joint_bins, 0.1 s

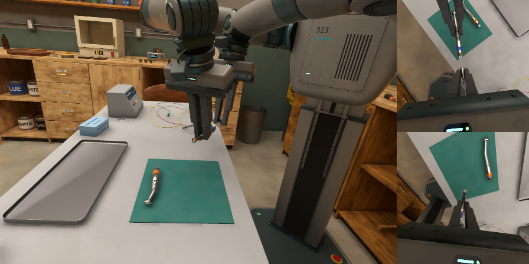R joints 93 28 -95 94 107 -99 50, 554 -148 112, -32 -9 -94, 28 -96 0, 11. L joints 100 -13 -99 103 -94 87 -47, 433 -184 105, 24 7 -97, 29 -96 0, 13. Torso joints 696. Camera 935 161 319, -70 -60 -39, -67 74 7

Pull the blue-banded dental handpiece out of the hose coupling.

123 127 126 126 124 130 126 1 123 127 123 127 123 125 129 1 128
